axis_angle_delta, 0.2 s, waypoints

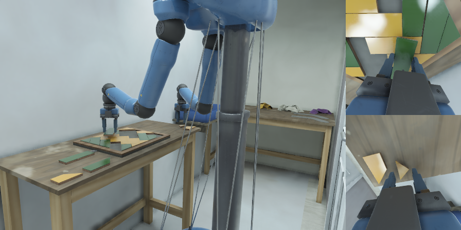R 384 -436 32, 0 0 -100, 100 -4 0, 47. L 541 95 48, 0 1 -100, 83 56 1, 49. Base. Camera -450 1064 388, 51 -84 -18, -85 -52 2

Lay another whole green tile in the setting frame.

right position: 0.0 0.0 0.0
left position: -1.0 -5.7 -0.3; rotation: -0.08 -0.01 1.00 6.5; gripper: 3.9
base: 0.0 0.0 0.0
